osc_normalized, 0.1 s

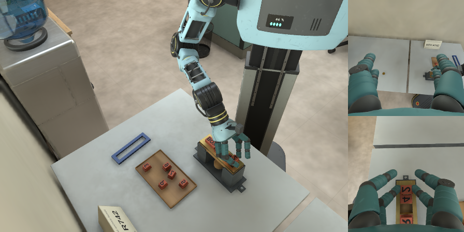R 385 -91 150, 41 52 -75, 79 -61 0, 32, tips 19 -24 131, 19 24 131, -19 18 132, -19 -18 132. L 449 158 555, 66 -44 -61, -54 -84 1, 112, tips 19 66 131, 19 -66 131, -19 -66 131, -19 66 131. Base. Camera 863 -132 882, -63 -20 -75, -25 97 -6

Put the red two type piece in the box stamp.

[0.000, 0.000, 0.000, 0.001, 0.007, 0.003, 0.43, 0.000, 0.000, 0.000, 0.000, 0.000, 0.000, 0.000, 0.000, 0.000, 0.000, 0.000, 0.000, 0.000, 0.000, 0.000, 0.000, 0.000, 0.000, -1.00, 0.000, 0.000, 0.000, 0.000, 0.000, 0.000, 0.000, 0.000, 0.000, 0.000, 0.000, 0.000, 0.000, 0.000, 0.000]
